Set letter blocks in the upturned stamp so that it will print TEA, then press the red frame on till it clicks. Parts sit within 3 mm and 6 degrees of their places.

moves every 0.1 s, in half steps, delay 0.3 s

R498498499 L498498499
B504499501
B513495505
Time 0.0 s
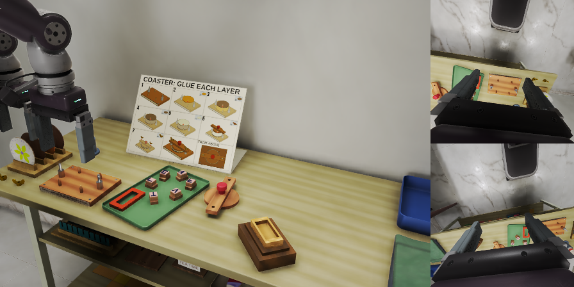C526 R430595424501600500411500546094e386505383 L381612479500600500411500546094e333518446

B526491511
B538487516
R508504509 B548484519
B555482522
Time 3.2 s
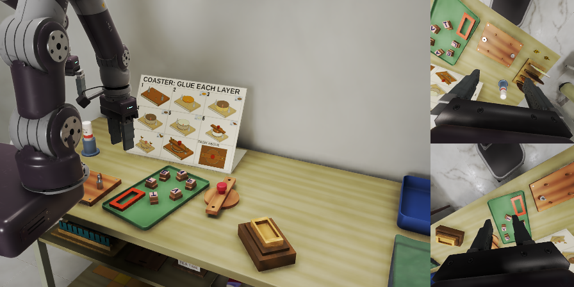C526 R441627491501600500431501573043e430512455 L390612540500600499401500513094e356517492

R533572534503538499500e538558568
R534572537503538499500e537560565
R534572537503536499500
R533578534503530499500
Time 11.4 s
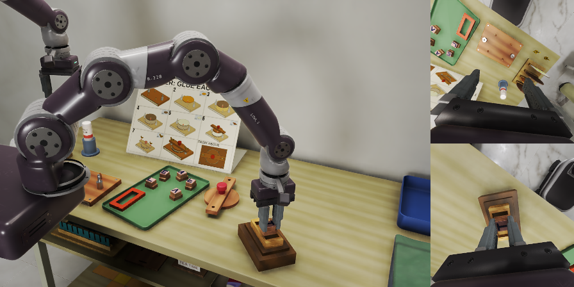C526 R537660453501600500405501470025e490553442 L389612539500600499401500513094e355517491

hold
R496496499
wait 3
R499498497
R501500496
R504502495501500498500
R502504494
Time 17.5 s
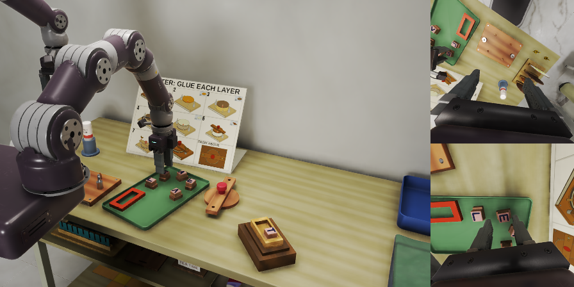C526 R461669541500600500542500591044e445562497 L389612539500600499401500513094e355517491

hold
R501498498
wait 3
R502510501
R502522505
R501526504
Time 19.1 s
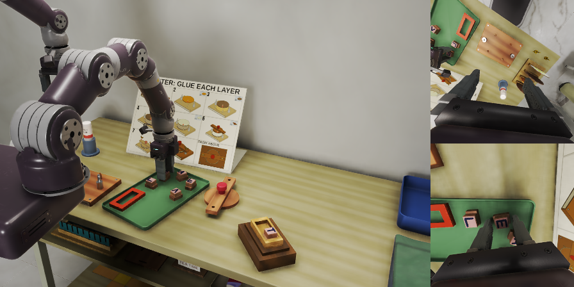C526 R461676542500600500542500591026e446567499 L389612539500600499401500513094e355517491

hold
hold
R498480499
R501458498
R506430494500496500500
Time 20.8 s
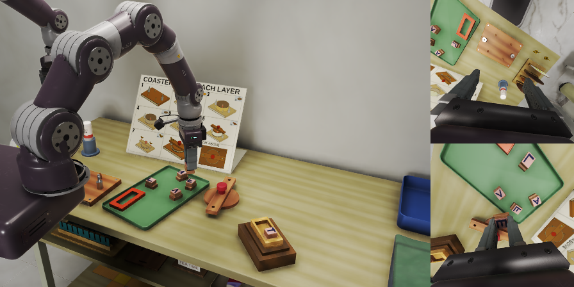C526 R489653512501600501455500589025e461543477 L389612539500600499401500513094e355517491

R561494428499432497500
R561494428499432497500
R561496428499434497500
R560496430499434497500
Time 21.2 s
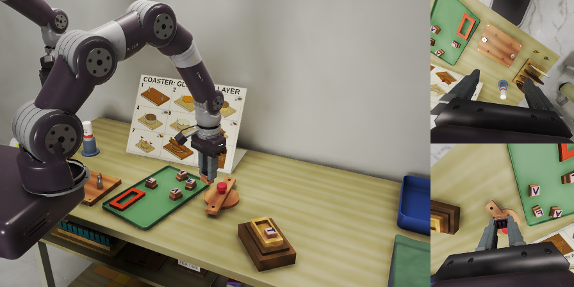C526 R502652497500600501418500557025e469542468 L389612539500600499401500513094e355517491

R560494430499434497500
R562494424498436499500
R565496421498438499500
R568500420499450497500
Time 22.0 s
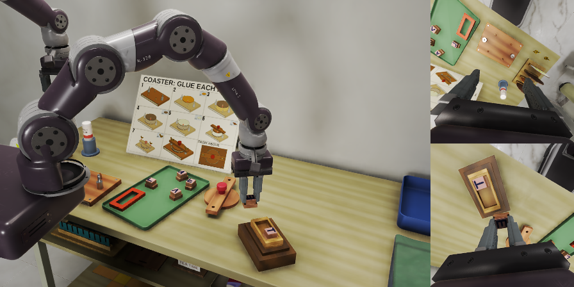C526 R529652467501600501403501476025e484546448 L389612539500600499401500513094e355517491

R504512493
R499506497
hold
hold
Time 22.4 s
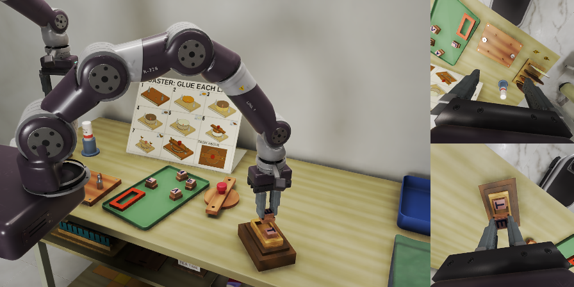C526 R536655459501600501404502471025e487550445 L389612539500600499401500513094e355517491

R498498499
hold
hold
hold
hold
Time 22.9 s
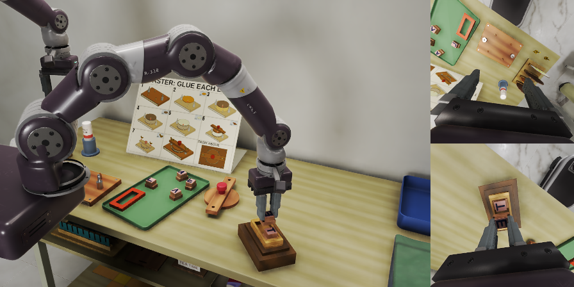C526 R535656459502600501404502471025e488550445 L389612539500600499401500513094e355517491

hold
R496498499
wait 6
R496500499
R496504501
R496506501
R498508499
R499508497
R497508497
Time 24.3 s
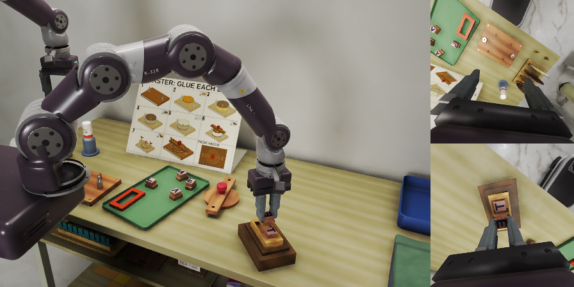C526 R535657459501600501404502471025e488551446 L389612539500600499401500513094e355517491

R496508499
R498508499
R499508497
R499508497
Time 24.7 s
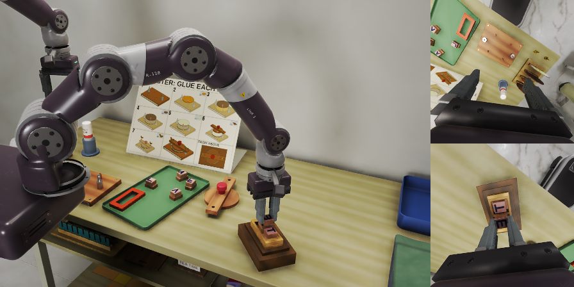C526 R535659459501600501404502471025e489552446 L389612539500600499401500513094e355517491

R497508497
R497508497
R499508496
R499508497
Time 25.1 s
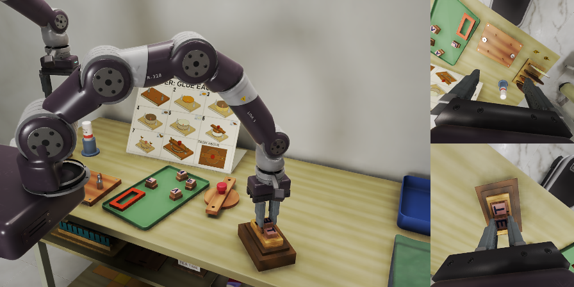C526 R535661459501600501404502471025e489554446 L389612539500600499401500513094e355517491

R497504497
hold
hold
R498498499
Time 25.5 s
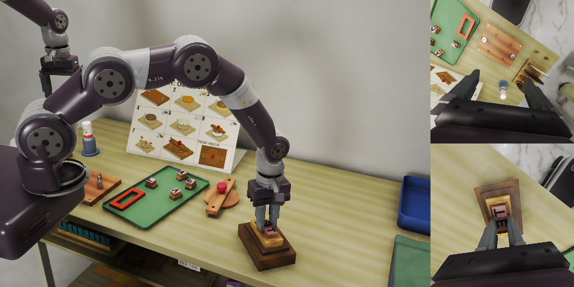C526 R535664459502600501404502471025e490556446 L389612539500600499401500513094e355517491

hold
R498498499500500500513
hold
hold
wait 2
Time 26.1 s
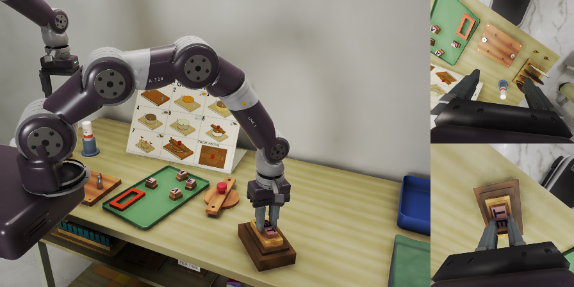C526 R535664459501600501404502471038e490556446 L389612539500600499401500513094e355517491

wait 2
R496494499
R498486499
R497472501
R486462516500500500506
R469462540500498500500
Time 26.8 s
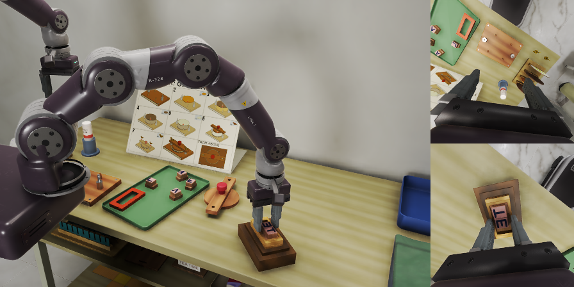C526 R535662459501600501404502471038e490555446 L389612539500600499401500513094e355517491

R453474564500496500500
R441488579500494500500
R437498584499490502500
R435504585499488502500
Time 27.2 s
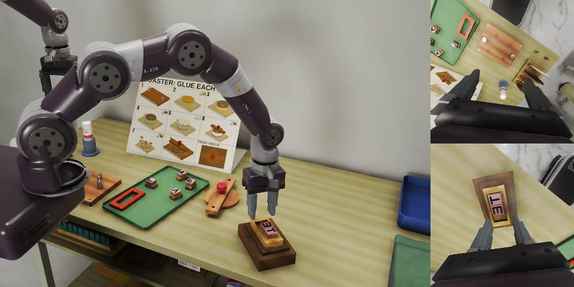C526 R529656467502600501405502469044e485548450 L389612539500600499401500513094e355517491

R435506585502488501500
R435504585502488501500
R435504585500486500500
R434506587500486500500
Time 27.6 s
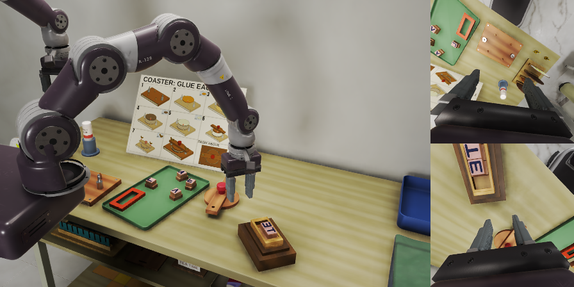C526 R516657485501600500408501462044e478547462 L390612539500600499401500513094e355517491

R434506587502488501500
R437504586502488501500
R434504587502486501500
R434506587501486503500
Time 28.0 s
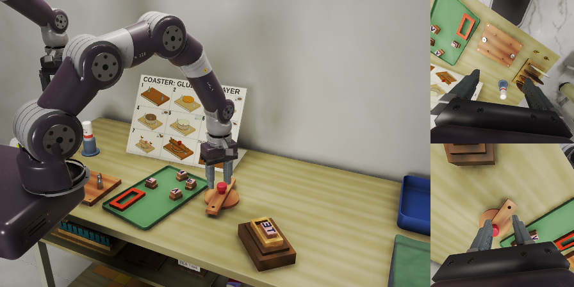C526 R500659507501600500412501452044e470548474 L389612539500600499401500513094e355517491

R435506585501488503500
R434508587500488500500
R437512586502490501500
R439520580502492501500
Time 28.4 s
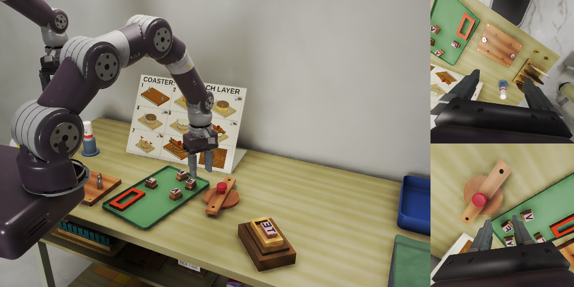C526 R486660525501600500417500444044e461552485 L389612539500600499401500513094e355517491

R453528564
R469534540
R482530521
R494520506
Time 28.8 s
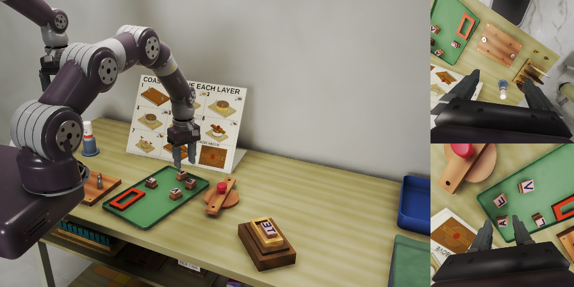C526 R475665541501600500420500440044e453561494 L389612539500600499401500513094e355517491

R498510499
hold
R498500499
hold
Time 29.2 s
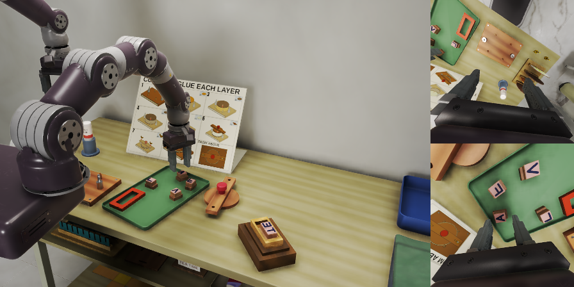C526 R474669543500600500420500440044e452566496 L389612539500600499401500513094e355517491

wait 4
R501498498
hold
hold
R499498497
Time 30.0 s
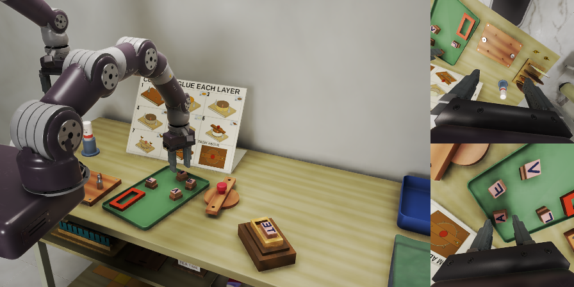C526 R474670543500600500420501440044e453566496 L389612539500600499401500513094e355517491

hold
R499500497
R502508501
R504518501
R503524499
R500522500500500500500
R498512499
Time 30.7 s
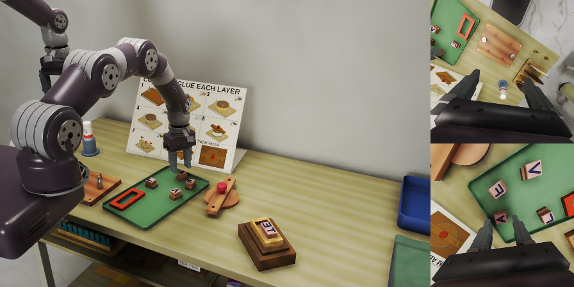C526 R474671543500600500420500440044e453569497 L389612539500600499401500513094e355517491

R498502499
hold
R499498497500500500460
R499498497500500500460
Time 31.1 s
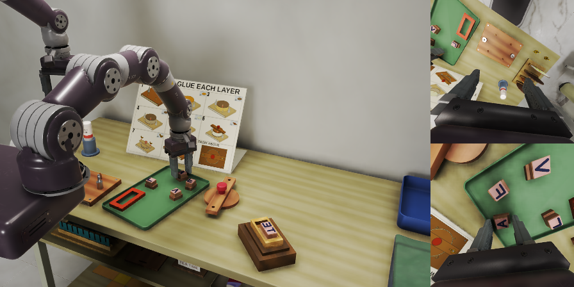C526 R475675543500600500420500440044e453572497 L389612539500600499401500513094e355517491

R499498497500500500465
hold
hold
hold
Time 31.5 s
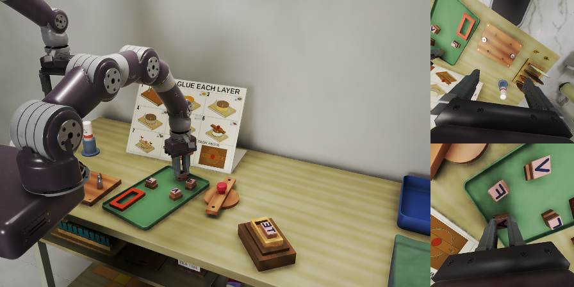C526 R475675543500600500420500440025e453572497 L389612539500600499401500513094e355517491

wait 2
R500480500
R501460498
R504432493
R510416482500502500500
R529420459500504500500
R546438435499506502500
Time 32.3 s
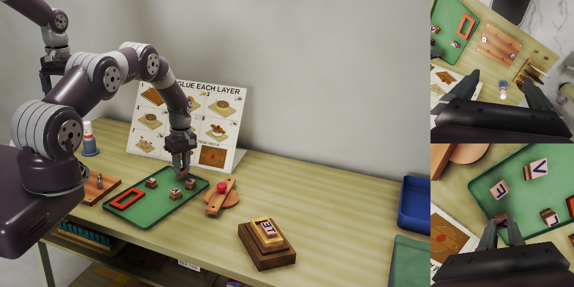C526 R475670543500600500420500440025e453565496 L389612539500600499401500513094e355517491

R557462420497510501500
R562480413498512499500
R563490410498512499500
R563492410498512499500
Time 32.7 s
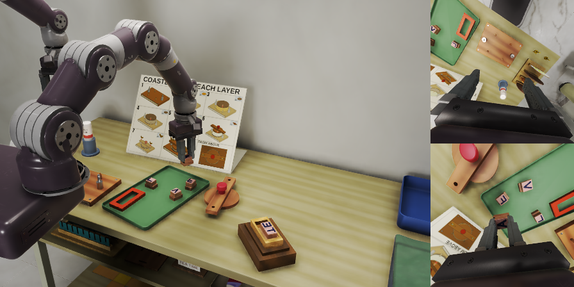C526 R484654531500600501417500444025e458551487 L389612539500600499401500513094e355517491

R563494410498514499500
R563494410498514499500
R565494410498512499500
R563494410498512499500
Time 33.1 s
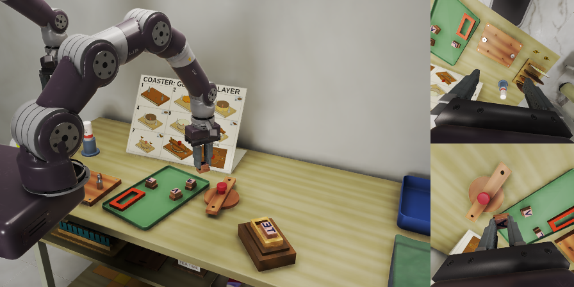C526 R496653514500600501413500451025e466546476 L389612539500600499401500513094e355517491

R563494410498514499500
R563494410499514497500
R565494410501512498500
R564494412500510500500
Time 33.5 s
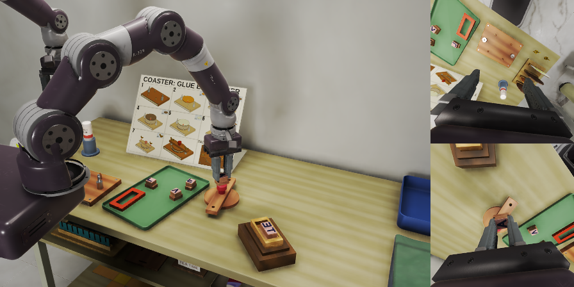C526 R512652493499600500408500461025e474545465 L389612539500600499401500513094e355517491

R562498411498508499500
R556504418498506499500
R543510437
R529514457499502497500
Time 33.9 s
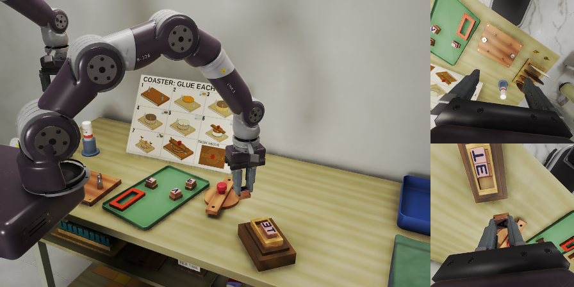C526 R525651476499600501405500468025e482546454 L389612539500600499401500513094e355517491

R514516477
R503512492
R496506499
hold
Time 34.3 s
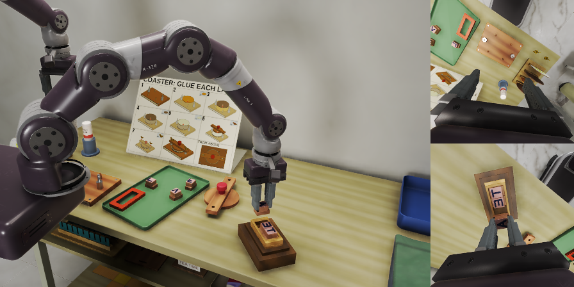C526 R534654464500600500404500470025e486550449 L390612539500600499401500513094e355517491

hold
R499498497
hold
hold
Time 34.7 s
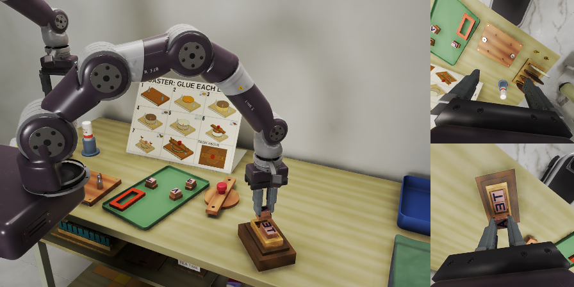C526 R534655464500600500404500470025e487551449 L389612539500600499401500513094e355517491

hold
hold
hold
R496498501
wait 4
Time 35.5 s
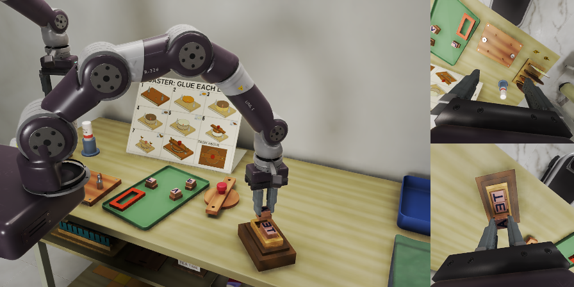C526 R534656464500600500404500470025e487551449 L389612539500600499401500513094e355517491

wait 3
R498504499
R499508497
R497508497
R496508499
R498508499
R499508497
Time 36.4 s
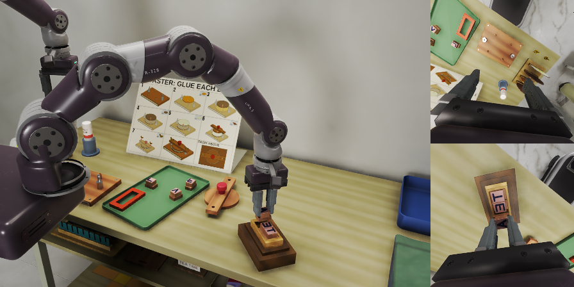C526 R534657464500600500404500470025e487552449 L389612539500600499401500513094e355517491

R499506497
R498508499
R496508499
R496508499
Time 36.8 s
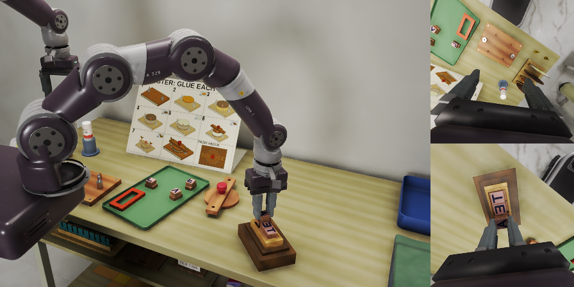C526 R534659464500600500404500470025e488553449 L389612539500600499401500513094e355517491

R498508499
R498508499
R498506499
R498504499
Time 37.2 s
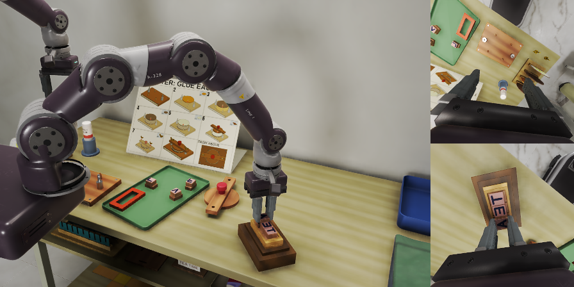C526 R534662464500600500404500470025e488555449 L389612539500600499401500513094e355517491

hold
R497498497
hold
hold
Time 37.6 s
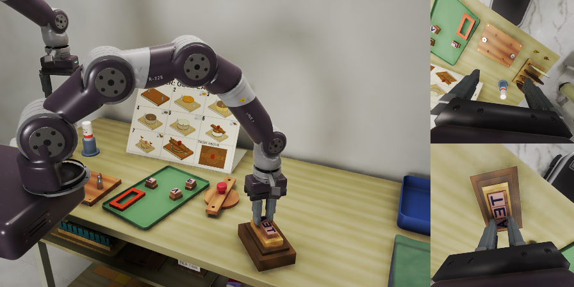C526 R534664464500600500404500470025e489556449 L389612539500600499401500513094e355517491

R498498499500500500513
hold
hold
hold
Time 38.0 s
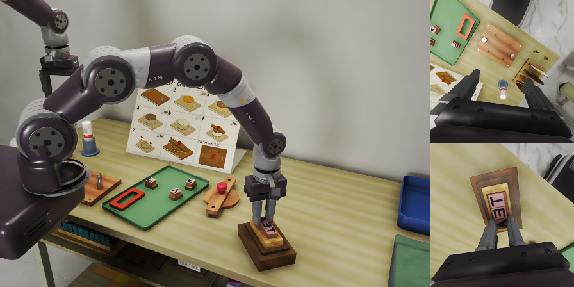C526 R534664464500600500404500470038e489556449 L389612539500600499401500513094e355517491

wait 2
R498496499
R498494499
R496484499
R496470501
R480462510500500500462
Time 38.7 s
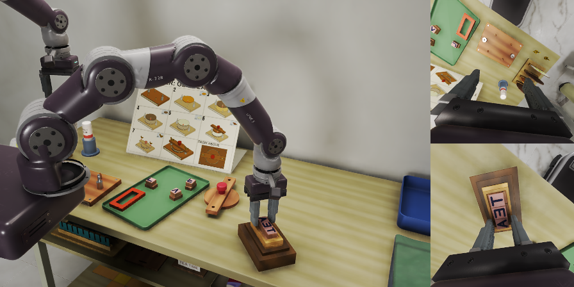C526 R534663464500600500404500470038e489556449 L389612539500600499401500513094e355517491

R450466523500504500500
R423476535500510500500
R407490544500516500500
R400500546500522500500e462468538
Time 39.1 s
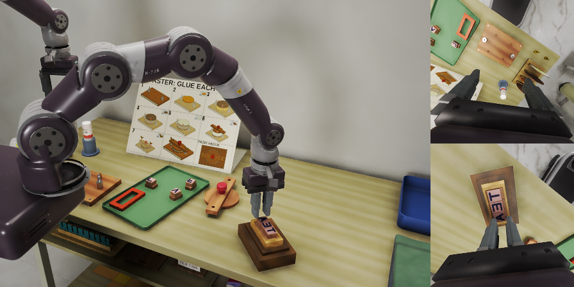C526 R529657466501600500404500472000e485549450 L390612539500600499401500513094e355517491

R398504545499528502500 Le504498501
R398506545501530503500
R395508546502532501500
R395506546500532500500
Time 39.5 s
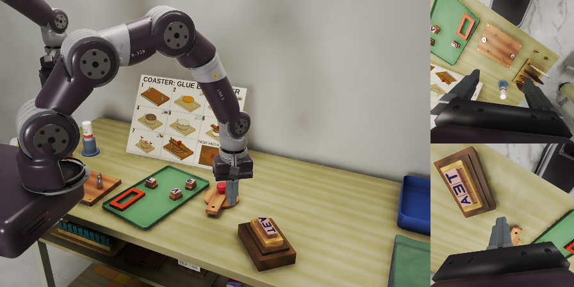C526 R506657478501600500401501490000e475542458 L389612539499600499401500513094e355517492

R396508545499532502500
R396506545501532503500
R397506547502532501500
R397508547500532500500
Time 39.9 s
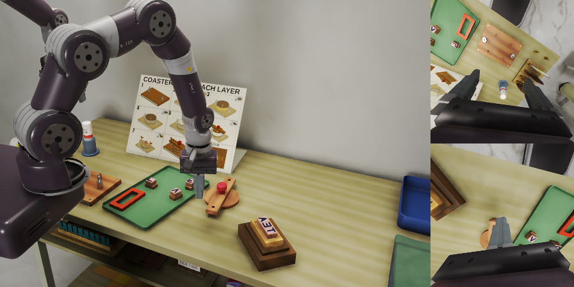C526 R484659488501600500401501514000e464539467 L389612539500600499401500513094e355517491

R397508547501532503500
R396508545501530503500
R398508545502528501500
R400512546502526501500
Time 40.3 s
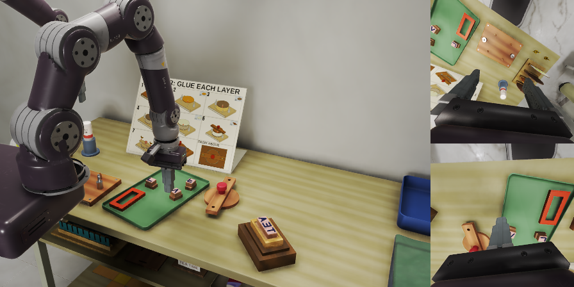C526 R462661498501600500407501537000e451539476 L389612539500600499401500513094e355517491

R402520545501520503500
R420530536499512502500
R447534524
R471532511
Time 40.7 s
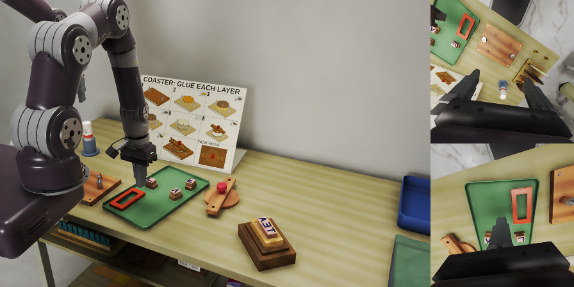C526 R443664506501600500414501551000e437541484 L389612539500600499401500513094e355517491

R489522502
R496512501
R498504499502500501500
hold
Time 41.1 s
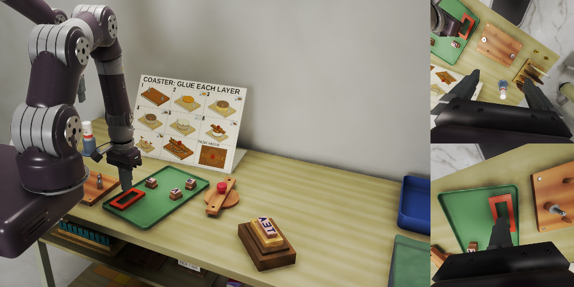C526 R436670510500600499415501553000e432547489 L389612539500600499401500513094e355517491

hold
hold
hold
hold
